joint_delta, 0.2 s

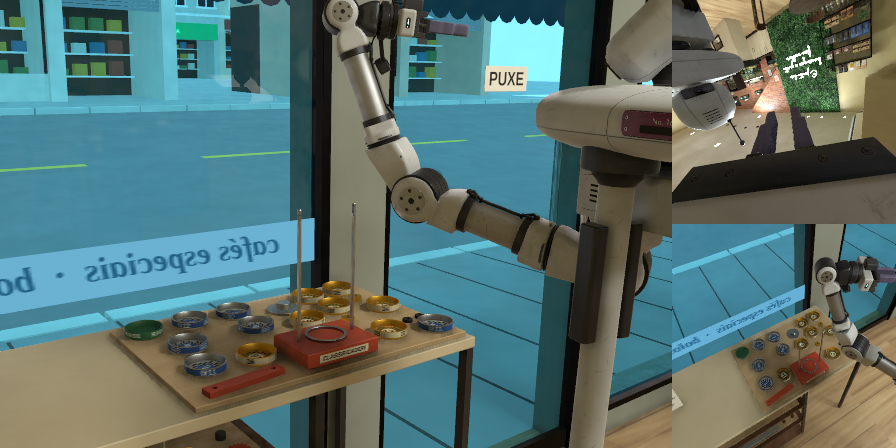R joints -39 98 -5 61 34 115 10, 538 135 657, -35 -93 -10, 93 -36 6, 20. Torso joints 687. Base. Camera -617 911 583, 89 -41 -21, -41 -91 1

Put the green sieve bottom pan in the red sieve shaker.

R427490651490557493620500 T501 B500500500
